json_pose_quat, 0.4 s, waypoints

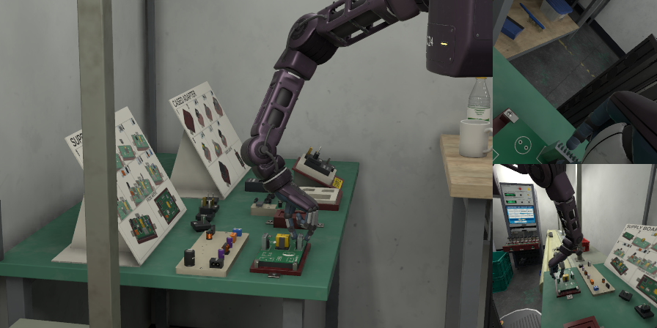R 270 -326 52, 4 1 -100, -96 27 -3, 6, tips 13 26 104, 13 53 106, 5 36 61, -8 34 54, -19 34 49. Base. Camera 642 1290 579, -15 -96 -22, -99 15 1
{"arm": {"position": [0.270, -0.326, 0.052], "rotation": [0.018, -0.602, 0.798, -0.008], "gripper": 0.006, "thumb": [0.013, 0.026, 0.104], "index": [0.013, 0.053, 0.106], "middle": [0.005, 0.036, 0.061], "ring": [-0.008, 0.034, 0.054], "little": [-0.019, 0.034, 0.049]}, "base": [0.000, 0.000, 0.000]}

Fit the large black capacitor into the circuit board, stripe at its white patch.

{"arm": {"position": [0.288, -0.323, 0.072], "rotation": [0.038, -0.490, 0.871, 0.001], "gripper": 0.008, "thumb": [0.013, 0.022, 0.105], "index": [0.013, 0.057, 0.106], "middle": [0.006, 0.036, 0.062], "ring": [-0.008, 0.034, 0.055], "little": [-0.018, 0.033, 0.050]}}
